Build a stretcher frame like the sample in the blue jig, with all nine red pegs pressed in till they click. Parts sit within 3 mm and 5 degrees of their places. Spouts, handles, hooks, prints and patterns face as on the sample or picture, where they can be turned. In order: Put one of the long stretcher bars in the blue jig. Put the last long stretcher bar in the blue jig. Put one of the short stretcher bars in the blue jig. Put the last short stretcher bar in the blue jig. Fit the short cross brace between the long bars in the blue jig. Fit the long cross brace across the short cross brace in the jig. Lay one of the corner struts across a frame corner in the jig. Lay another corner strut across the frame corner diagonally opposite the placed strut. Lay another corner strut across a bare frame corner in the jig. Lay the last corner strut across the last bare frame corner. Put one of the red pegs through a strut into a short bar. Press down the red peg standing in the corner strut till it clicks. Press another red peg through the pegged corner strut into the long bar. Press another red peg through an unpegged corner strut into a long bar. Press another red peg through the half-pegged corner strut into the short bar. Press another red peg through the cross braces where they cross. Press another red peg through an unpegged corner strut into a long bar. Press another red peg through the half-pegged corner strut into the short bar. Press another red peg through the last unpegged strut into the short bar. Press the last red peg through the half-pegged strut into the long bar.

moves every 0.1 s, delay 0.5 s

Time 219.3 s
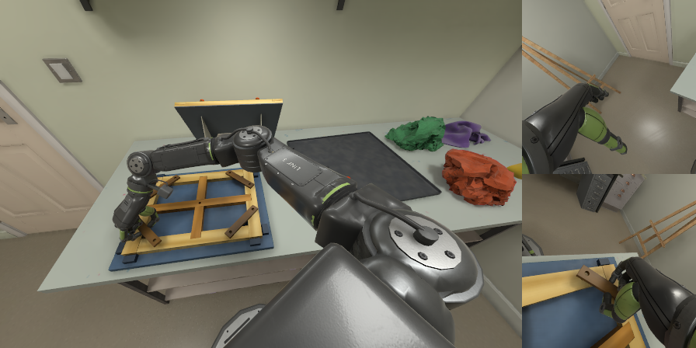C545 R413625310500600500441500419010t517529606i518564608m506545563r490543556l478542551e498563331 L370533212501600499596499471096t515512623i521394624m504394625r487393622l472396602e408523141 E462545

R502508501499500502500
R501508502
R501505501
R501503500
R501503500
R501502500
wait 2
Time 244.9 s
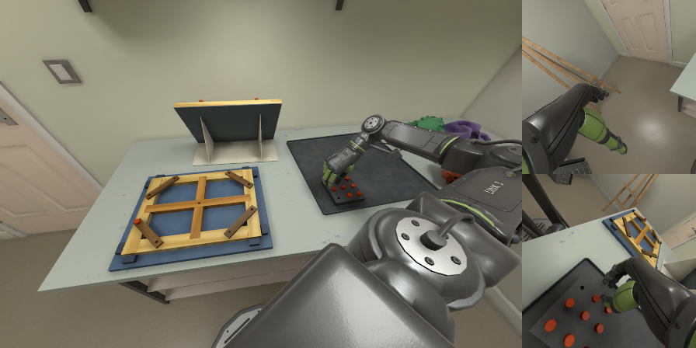C545 R568620356499600500408499460020t515529625i524564625m507564626r490540566l478539560e611555301 L370533212500600499596499471096t515512623i521394624m504394625r487393622l472396602e407524141 E462545

hold
hold
hold
hold
R498500500
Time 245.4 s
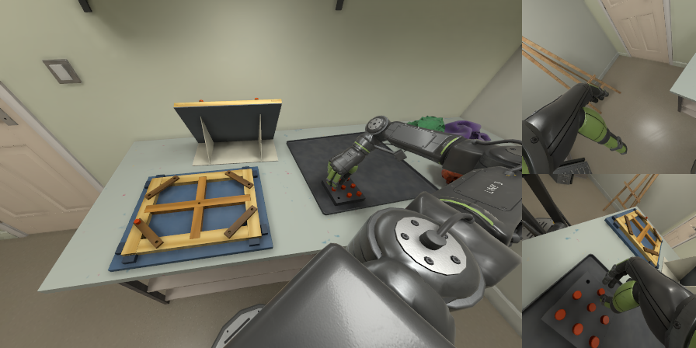C545 R572621356499600500408500460020t515529625i524564625m507564626r490540566l478539560e611555301 L370533212500600499596499471096t515512623i521394624m504394625r487393622l472396602e407524141 E462545

R497500500
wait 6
R499503501
R499506501
R499510500
R499513500
R499510500
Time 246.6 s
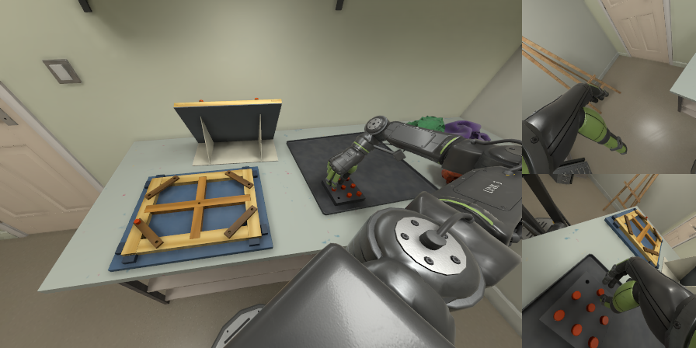C545 R571621357500600500408500460020t515529625i524564625m507564626r490540566l478539560e611555301 L370533212500600499596499471096t515512623i521394624m504394625r487393622l472396602e407524141 E462545

R499506500t500506500i500495500m500494500
hold
R499501500t500506500i500495500m500494500
Rt500501500i500495500m500499500
Ri500495500
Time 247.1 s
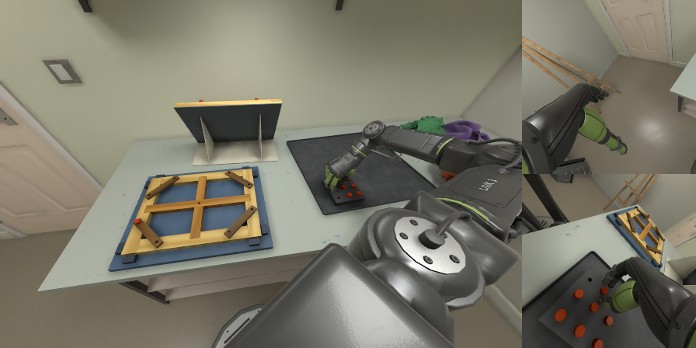C545 R571626357500600500408500460020t515529625i524564625m507564626r490540566l478539560e610555302 L370533212500600499596499471096t515512623i521394624m504394625r487393622l472396602e407524141 E462545

Rt500503499i500498500m500498499
Rt501509498i499499499m499495498r500500499l501500499
Rt502514496i498497498m499493497r500500497l501500497
hold
R500499500t501512496i499495498r500500497l501500497
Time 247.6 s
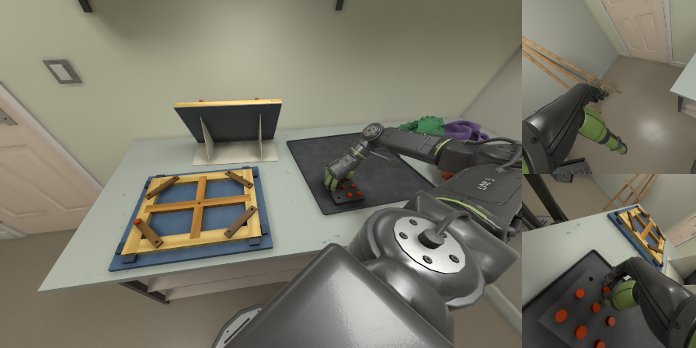C545 R571627357499600500408500460010t515533625i524558626m507560626r490540566l478539560e610555303 L370533212500600500596499471096t515512623i521394624m504394625r487393622l472396602e407524141 E462545

R500493500i499494498r500500497l501500497
R498486500r500500497
R490478497
R481473494r500500497l500500498
R467474489
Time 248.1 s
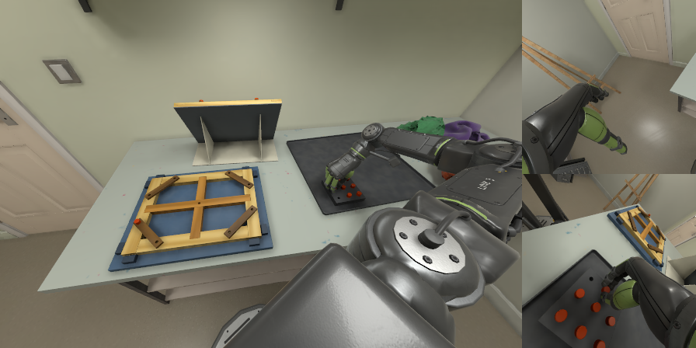C545 R571628357500600500408500460008t515535625i523558625m506559626r490540563l479539557e610555303 L370533212500600499596499471096t515512623i521394624m504394625r487393622l472396602e407524141 E462545

R454479484
R447485481r500501498l500501498e498502503
R446490481t500512496m500493497e495502508
R446495481t500513496i499493498m500492497e493502512
R446498481t500514495r499501499l500501499
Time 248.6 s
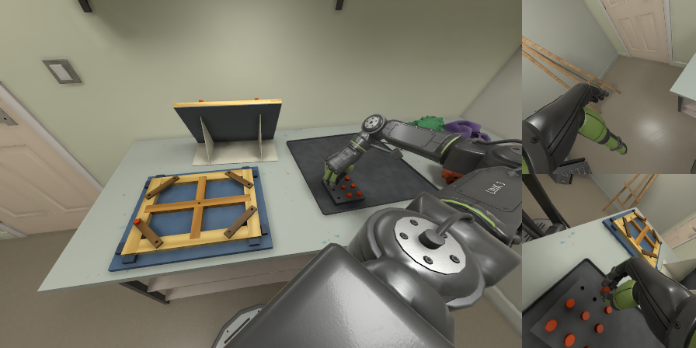C545 R566618355500600500408500460008t515535624i524558625m506559626r490540559l479539554e611554300 L370533212500600499596499471096t515512623i521394624m504394625r487393622l472396602e407524141 E462545

R445500481t500515495
R445499481r499502499
R446500481m499491496l500501500
R446500481
R446499481
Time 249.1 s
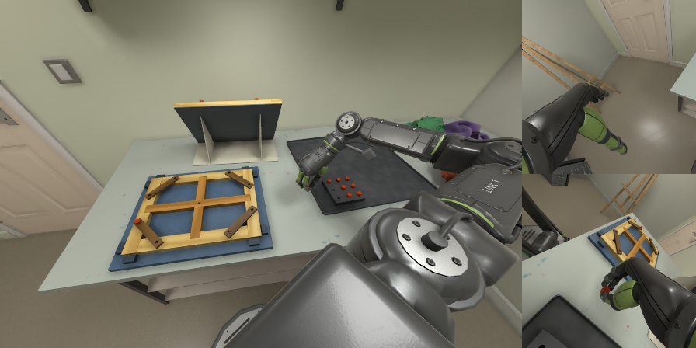C545 R538612344500600500408500460007t515535624i524557625m506559626r491541557l479540552e610555303 L370533212500600499596499471096t515512623i521394624m504394625r487393622l472396602e407524141 E462545

R445499480501500501500
R445499480e462500534
R446499480e457497533
R447499481
R447500481
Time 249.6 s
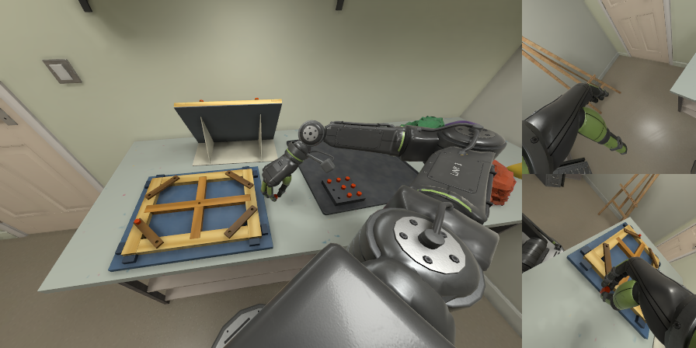C545 R509612334500600500408500460007t515536624i524557625m506559626r490543556l478542551e600554317 L370533212500600499596499471096t515512623i521394624m504394625r487393622l472396602e407524141 E462545

R446500481
R446499480e443496518
R447499480500500501500
R447499480
R447499480
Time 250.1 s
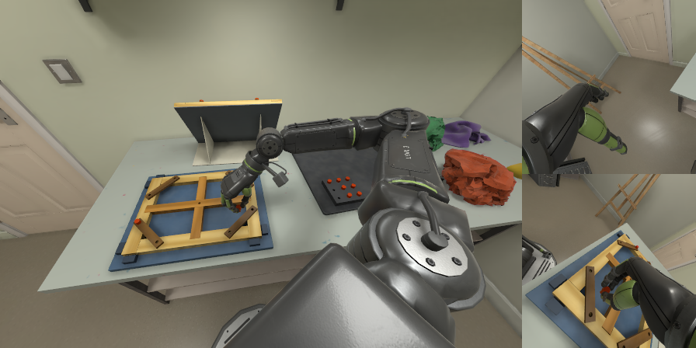C545 R478612322501600501408501460007t514536624i524557625m506559626r490543556l478542551e573554337 L370533212501600499596499471096t515512623i521394624m504394625r487393622l472396602e407524141 E462545

R448499481e443499500
R452500482e446499496
R456500483e452500493
R464500487e461501492
R473501490e472502493
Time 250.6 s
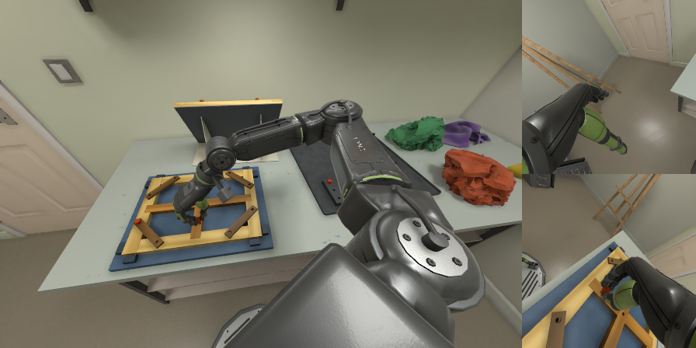C545 R452612312500600500408501460007t514536624i524557625m506559626r490543556l478542551e548553344 L370533212501600499596499471096t515512623i521394624m504394625r487393622l472396602e408524141 E462545

R483501493e481502494
R489502496
R495503498
R499503499
R502502500
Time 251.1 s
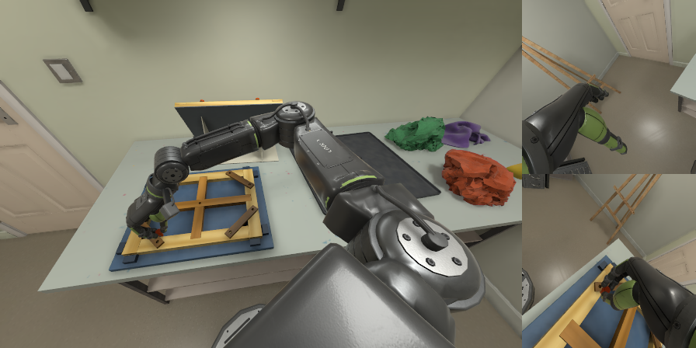C545 R428613303501600500408501460007t514536624i524557625m506559626r490543556l478542551e521553342 L370533212501600499596499471096t515512623i521394624m504394625r487393622l472396602e408524141 E462545

hold
hold
hold
Rt500514495i498493497
hold
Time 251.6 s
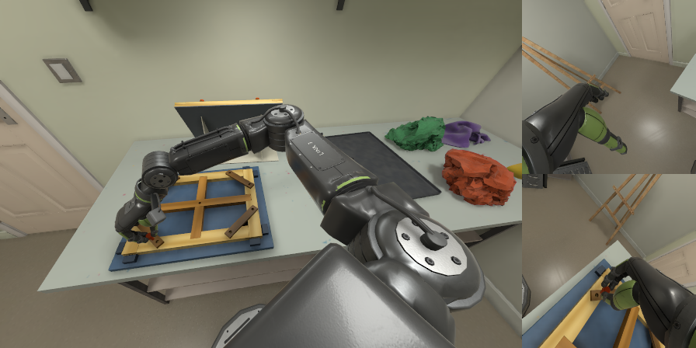C545 R424614302500600501408500460007t514536624i524557625m506559626r490543556l478542551e515554340 L370533212501600499596499471096t515512623i521394624m504394625r487393622l472396602e408523141 E462545

R503499500
hold
hold
hold
hold
hold
